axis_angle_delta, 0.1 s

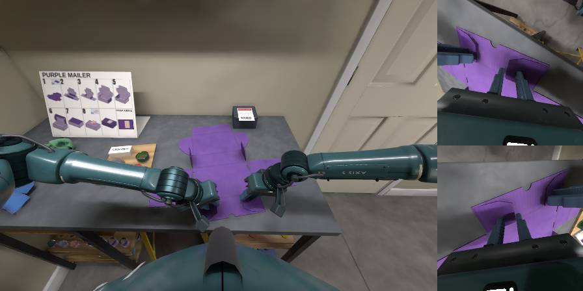R 393 -89 27, 11 43 -90, -18 90 40, 25. L 366 29 27, 25 -37 -90, -17 89 -41, 25. Base. Head 1 43. Camera 107 2 521, 74 1 -68, 2 -100 0

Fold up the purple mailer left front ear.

right position: 0.0 0.1 -1.5; rotation: 0.53 0.85 0.02 0.8; gripper: 2.6
left position: 0.1 -0.1 -1.5; rotation: 0.09 0.99 0.12 0.7; gripper: 2.6
base: 0.0 0.0 0.0
head: -0.1 -0.2
